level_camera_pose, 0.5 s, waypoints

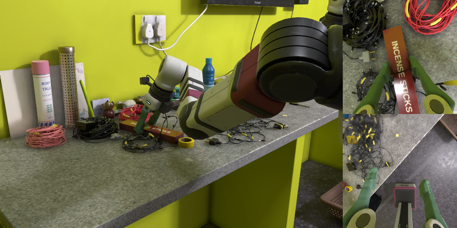R 451 143 1000, -11 97 22, 93 18 -33, 100. L -80 328 965, -38 88 27, 57 0 82, 43. Camera 355, 0 29 96, 100 0 0
R613536500489597522593518467100 L480582491462588527557500582043

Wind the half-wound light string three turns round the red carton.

R612536500489597522593518467100 L479583490464588529562500578035
